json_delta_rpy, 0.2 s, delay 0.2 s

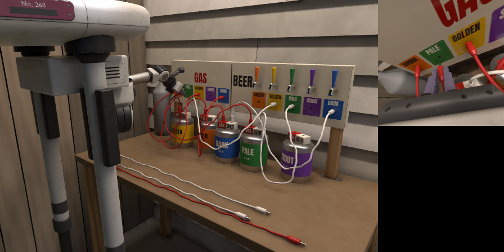R 916 365 292, 82 19 -53, 1 -95 -31, 14. Base. Camera -215 -724 539, 71 65 -27, 67 -74 -1

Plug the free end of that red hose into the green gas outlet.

{"arm": {"position": {"x": 9.8, "y": 1.9, "z": -4.8}, "grip": 0.00}}
